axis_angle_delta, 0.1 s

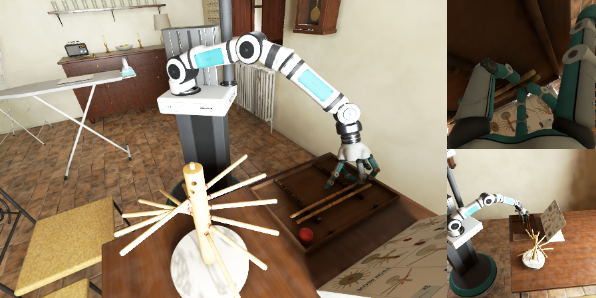R 329 746 32, 35 29 -89, 68 57 45, 20, tips 0 -18 133, 110 -36 132, 10 15 132, -10 15 133, -111 -36 131. Base. Camera 1008 452 589, -80 -24 -55, -24 97 -7

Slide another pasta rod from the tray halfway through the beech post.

position: 0.3 0.2 -0.8; rotation: 0.95 -0.21 0.23 0.1; gripper: 2.0; thumb: 0.0 0.0 -0.1; index: 0.4 -0.1 -0.4; middle: 0.0 0.0 -0.1; ring: 0.0 -0.1 0.0; little: -0.2 -0.1 -0.2
